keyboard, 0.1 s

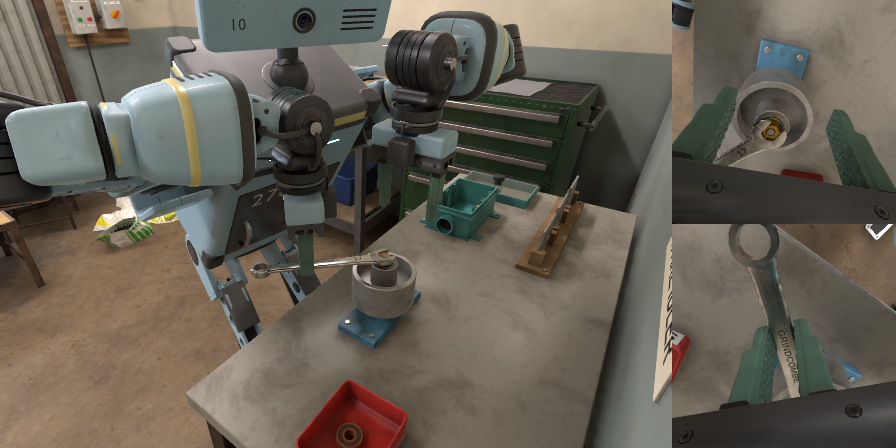R -48 340 476, 0 100 -1, -14 1 99, 17. L 107 283 544, 0 100 1, 80 1 -61, 70. Base. Camera 1323, -1 50 86, 100 1 0

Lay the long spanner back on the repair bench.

R> x17
